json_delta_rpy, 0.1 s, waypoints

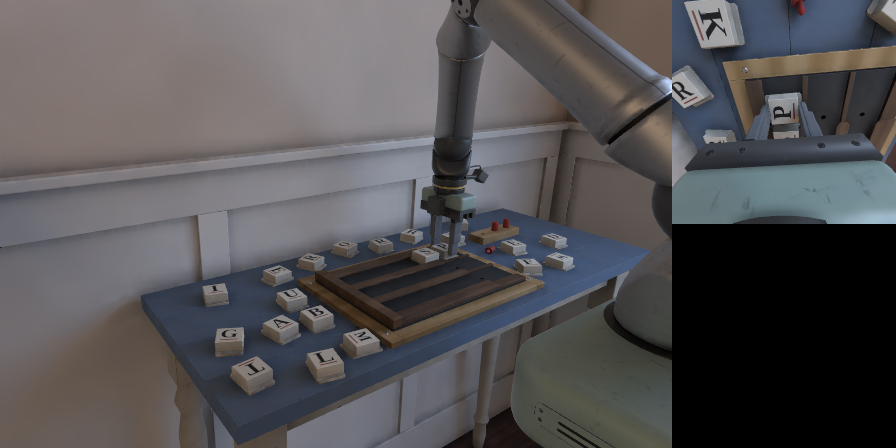R 533 -126 836, 0 0 -100, -100 -1 0, 39. Base. Camera -154 639 1212, 78 -55 -31, -57 -82 1

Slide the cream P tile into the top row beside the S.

{"arm": {"position": {"x": 0.0, "y": 22.6, "z": -1.0}, "grip": 0.27}, "base": {"forward": -0.1, "left": 0.1, "turn_left": 0.0}}
